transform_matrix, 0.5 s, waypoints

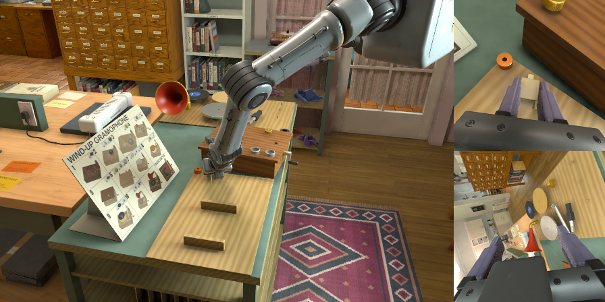R 505 -258 345, 88 -2 -47, -47 -7 -88, 94. L 476 337 34, 58 -40 -71, -57 -82 0, 30. Base. Camera -389 1195 798, 60 -64 -49, -73 -68 -1
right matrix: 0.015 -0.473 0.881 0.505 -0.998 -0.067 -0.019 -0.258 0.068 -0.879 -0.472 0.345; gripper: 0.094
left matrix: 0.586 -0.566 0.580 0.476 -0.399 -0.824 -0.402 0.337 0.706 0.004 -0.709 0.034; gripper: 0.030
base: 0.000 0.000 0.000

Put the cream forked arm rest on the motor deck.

right matrix: 0.014 -0.473 0.881 0.505 -0.998 -0.067 -0.019 -0.258 0.068 -0.879 -0.472 0.345
left matrix: 0.765 -0.342 0.546 0.468 -0.273 -0.940 -0.207 0.317 0.584 0.010 -0.812 0.109; gripper: 0.000
